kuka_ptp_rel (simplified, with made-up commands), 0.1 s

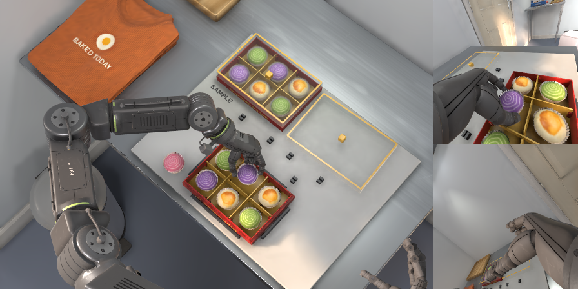R joints 28 29 -5 119 77 -53 67, 518 -109 1135, 2 100 -3, 100 -2 5, 81, tips 13 -10 103, 18 89 104, 3 90 105, -11 90 102, -24 88 86. L joints 49 73 -61 103 110 -48 -11, 467 260 875, -25 -39 -89, -85 53 0, 30, tips 12 -9 105, 13 -68 106, 5 -37 56, -9 -35 50, -18 -34 45. Torso joints 682. Camera 155 -202 2333, 18 35 -92, 82 -57 -5

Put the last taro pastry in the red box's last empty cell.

L: PTP_REL {A1 -0.43, A2 -0.35, A3 -0.38, A4 -0.47, A5 0.01, A6 0.59, A7 -0.63}
L: GRIP(15.5)
